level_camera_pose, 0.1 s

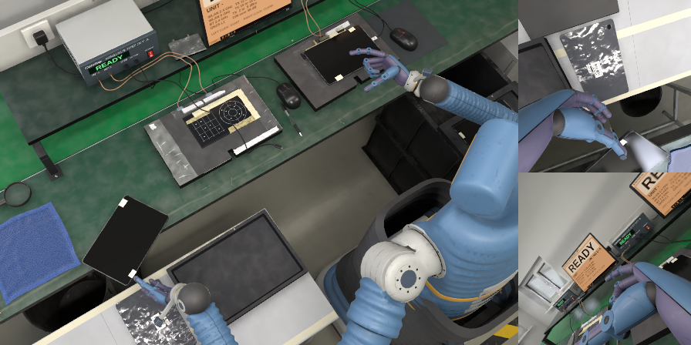R 365 1433 998, -97 -4 -23, -23 3 97, 85, tips 15 -27 139, 15 111 142, 6 34 81, -9 31 71. L -278 1673 392, -85 26 47, -22 -97 12, 56, tips 15 -5 144, 23 -77 142, 6 -76 143, -11 -78 137. Camera 1678, 4 91 41, 100 -4 0
R591858499403496477477503597085t500500500i500500500m500500500r500500500 L430918348415526547478403512056t500500500i500500500m500500500r500500500

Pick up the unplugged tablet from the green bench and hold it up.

Rr500500501 L429918350415526546477403513049t500496501i500505500m500505500r500504500
